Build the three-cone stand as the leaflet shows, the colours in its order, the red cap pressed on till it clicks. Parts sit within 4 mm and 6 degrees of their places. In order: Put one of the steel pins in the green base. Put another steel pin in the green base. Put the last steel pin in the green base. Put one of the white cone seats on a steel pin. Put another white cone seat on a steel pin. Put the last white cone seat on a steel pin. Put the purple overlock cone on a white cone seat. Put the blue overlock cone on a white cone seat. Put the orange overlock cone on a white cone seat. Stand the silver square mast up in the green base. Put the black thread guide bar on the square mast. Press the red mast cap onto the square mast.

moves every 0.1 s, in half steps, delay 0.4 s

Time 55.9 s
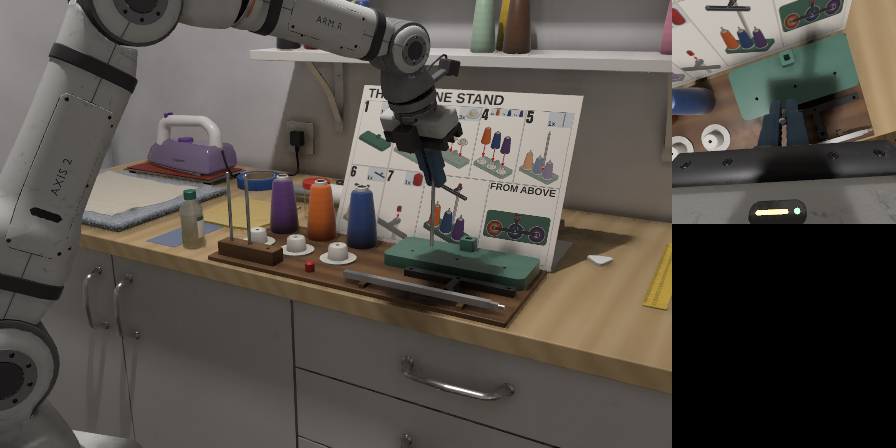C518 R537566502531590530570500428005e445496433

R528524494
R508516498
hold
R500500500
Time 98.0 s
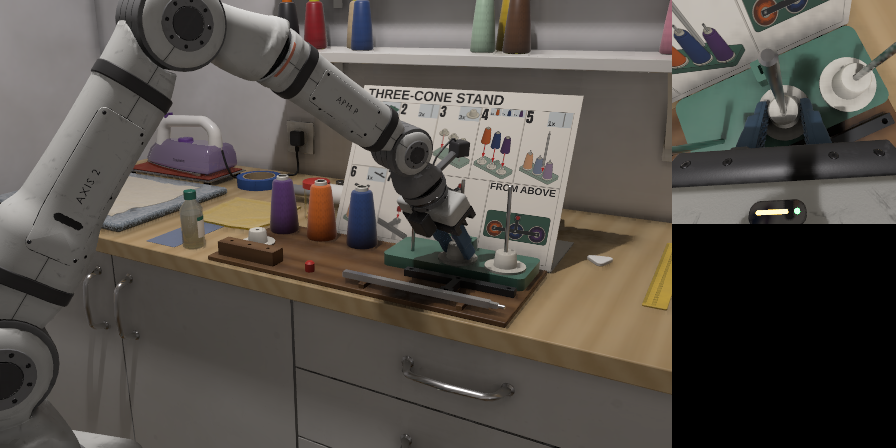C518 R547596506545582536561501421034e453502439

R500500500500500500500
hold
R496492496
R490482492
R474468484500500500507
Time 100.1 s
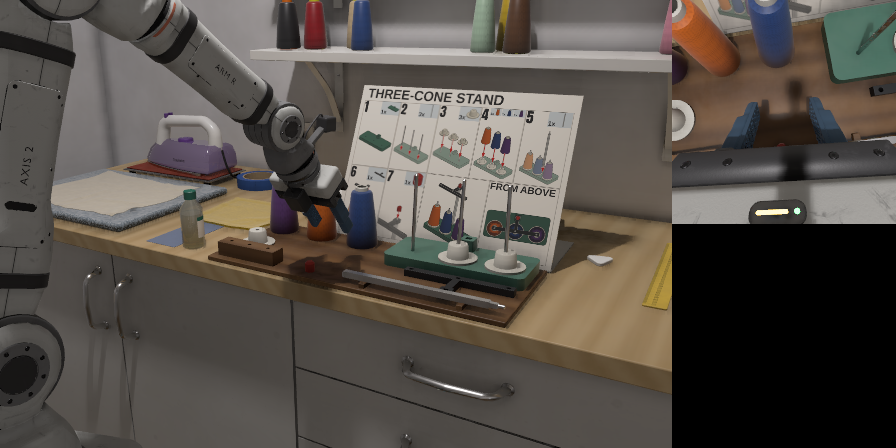C518 R493588517534581547581499442054e424489429

R420508544500484502500
R434506536500488502500
R454504526500492500500
R472502514500494500500
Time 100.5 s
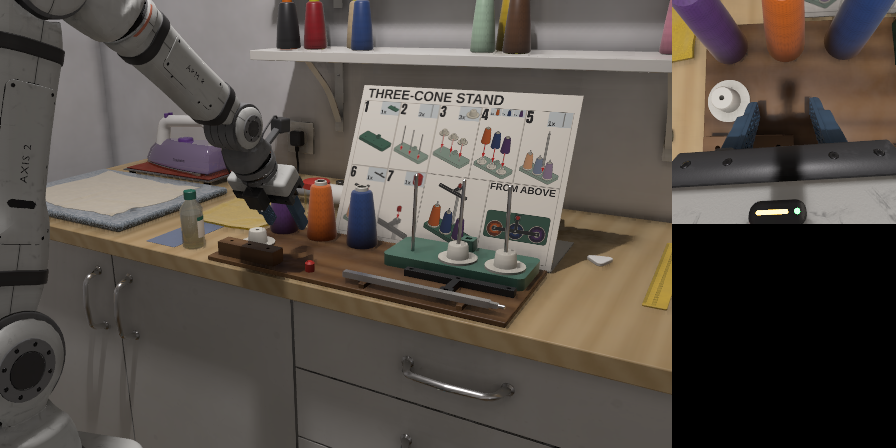C518 R474590528528582551588499453054e420489431

R488500506
hold
hold
hold
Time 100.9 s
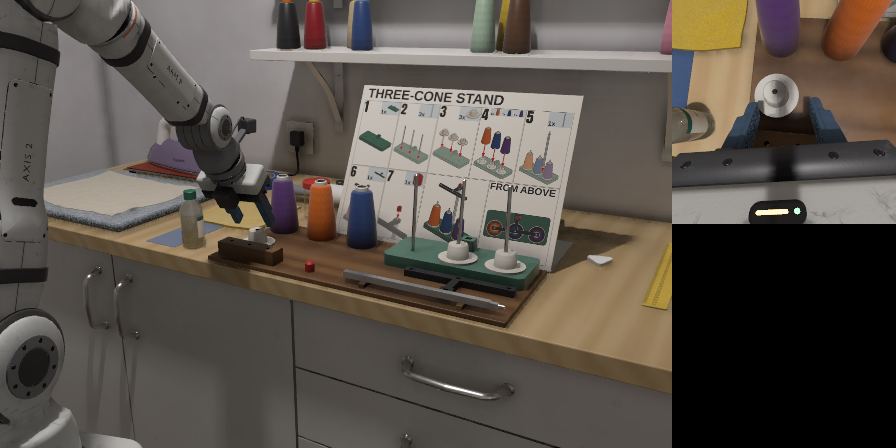C518 R460591536523582553592499461054e417489434

R504512506
R506524514
R510536522
R510538526500498502500
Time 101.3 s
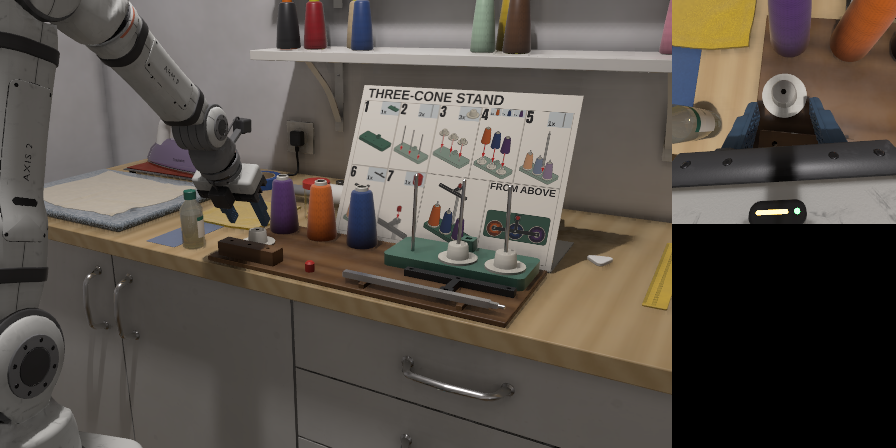C518 R458591537522582553592500462054e417489434

R510534522
R506526516500500500500
R502512508
R500504504
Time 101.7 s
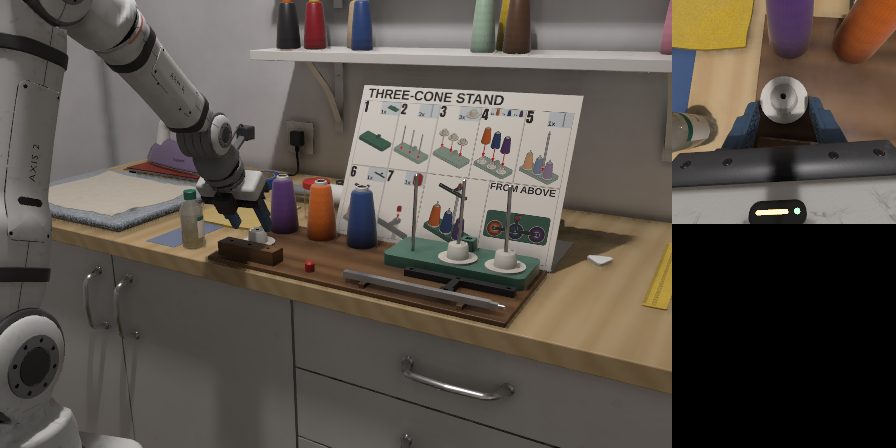C518 R459596539522582553592500462054e419491439

hold
R500500500500500500460
R500498498500500500460
R500498498500500500460
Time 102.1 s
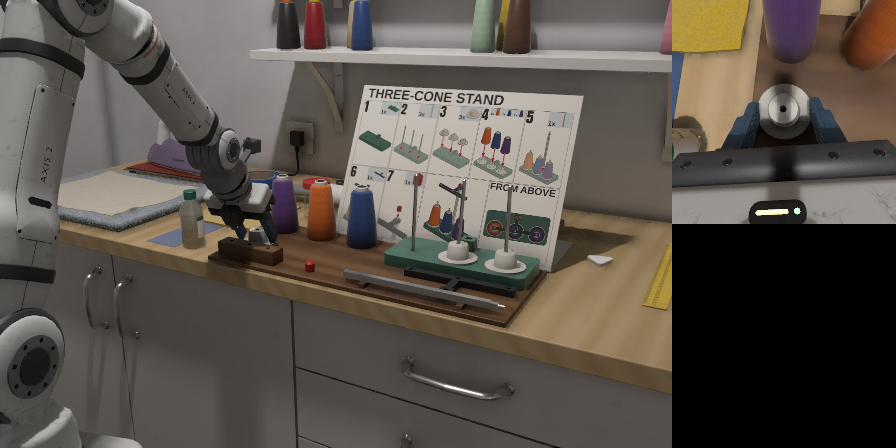C518 R461601543521582553593500462054e421493445

R500500500500500500460
R500500500500500500460
hold
R500498500
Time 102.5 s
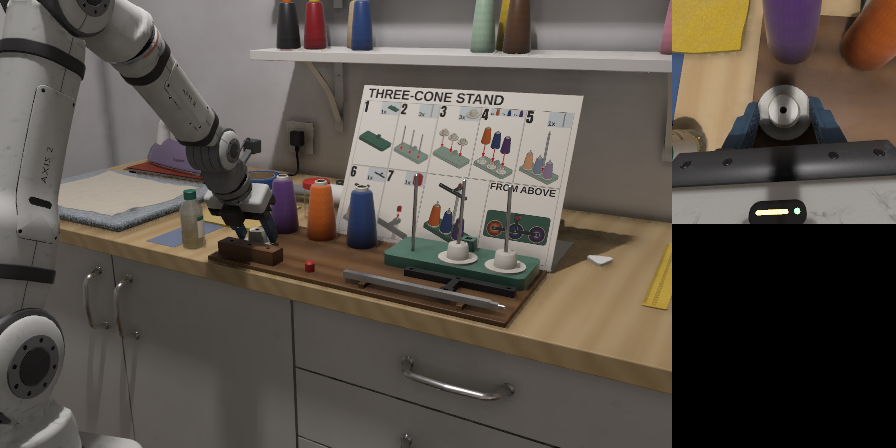C518 R461601543521582553593500462050e421493445

R502486500
R506470498
R526454488500506500500
R550444480500510500500
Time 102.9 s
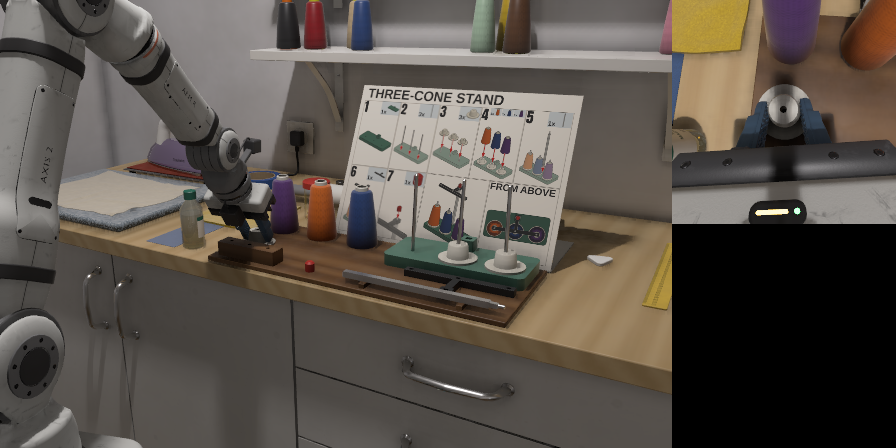C518 R461601543521582553593500462034e421493445

R570442474500514500500
R580442470500514500500
R584442468500516500500
R586440466500516500500
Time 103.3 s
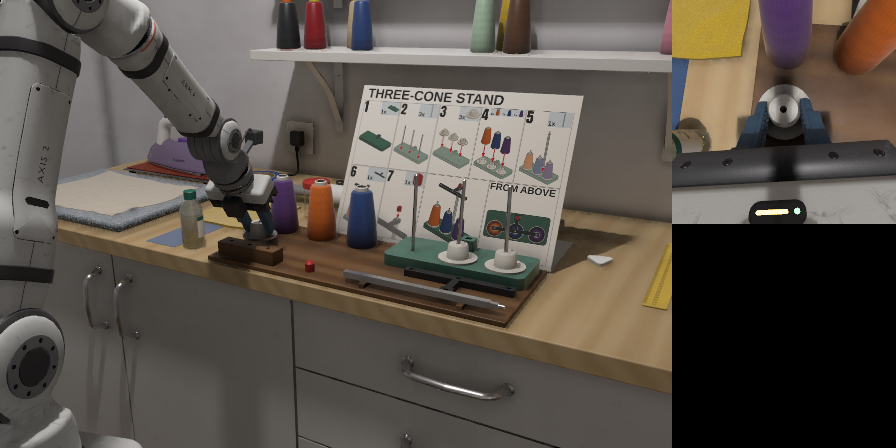C518 R462597542522582553593500462034e421492442

R584440466500518498500
R584442466500518498500
R584442468500516500500
R584442468500516500500
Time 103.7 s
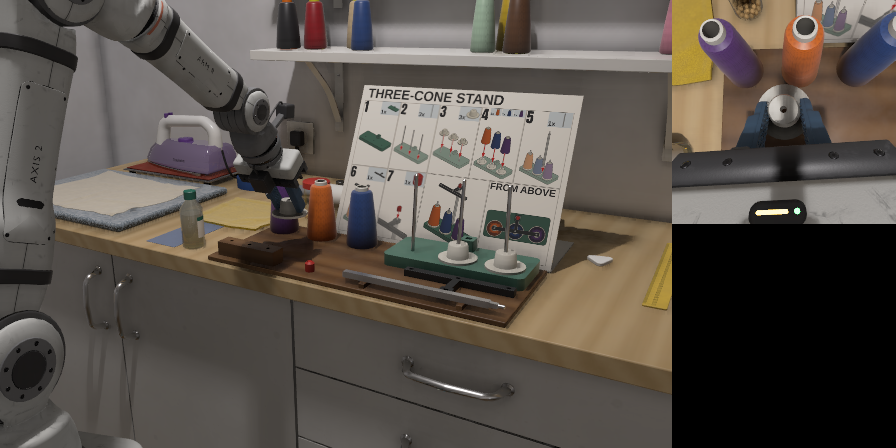C518 R479584536527582550588501452034e422490435

R584442466498516498500
R584444466498516498500
R588448466500518500500
R590458466500518500500
